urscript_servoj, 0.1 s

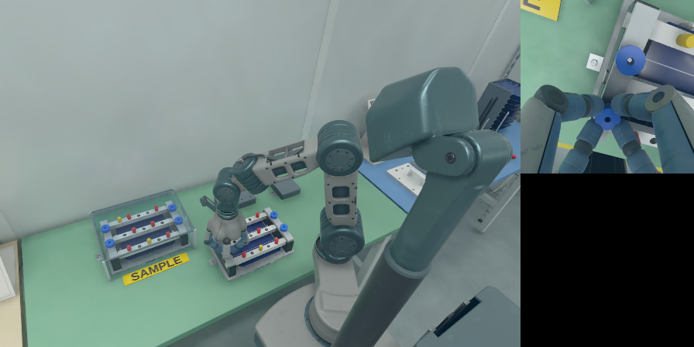R joints 34 -85 8 123 0 49 169, 392 148 92, 0 0 -100, -46 -89 1, 20, tips 0 -18 156, 19 0 157, 0 20 157, -19 0 157. Torso joints 547. Base. Camera -150 453 921, 62 -45 -64, -52 -85 10
servoj([0.5940, -1.4862, 0.1321, 2.1548, -0.0001, 0.8598, 2.9456])
rq_move(224)
set_thumb([0.000, -0.018, 0.156])
set_index([0.019, 0.000, 0.157])
set_middle([0.000, 0.020, 0.157])
set_ring([-0.019, 0.000, 0.157])
set_torso([0.547])
set_base([0.000, 0.000, 0.0000])

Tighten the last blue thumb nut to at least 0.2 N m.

servoj([0.5978, -1.4901, 0.1199, 2.1562, -0.0001, 0.8620, 2.9108])
rq_move(240)
set_thumb([0.000, -0.019, 0.156])
set_index([0.018, 0.000, 0.157])
set_middle([0.000, 0.019, 0.157])
set_ring([-0.020, 0.000, 0.157])
set_base([0.000, 0.000, 0.0001])
